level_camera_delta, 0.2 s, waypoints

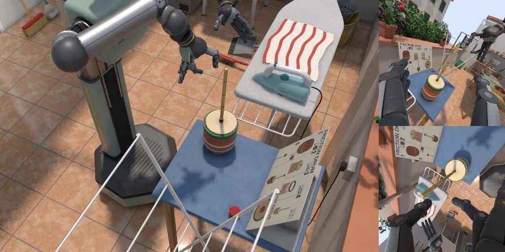R 52 875 938, 45 89 11, -89 45 -3, 40, tips 0 -29 145, 23 102 129, 0 28 147, -23 101 131. L 167 950 1229, 9 7 -99, -92 -39 -11, 126, tips 0 76 145, 23 -74 147, 0 -74 147, -23 -74 147. Base. Camera 1364, -1 79 61, 100 1 0

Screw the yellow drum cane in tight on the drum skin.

R514496501480462507501t500499500i500500500m500500500r500503497 L500500500 B500500500
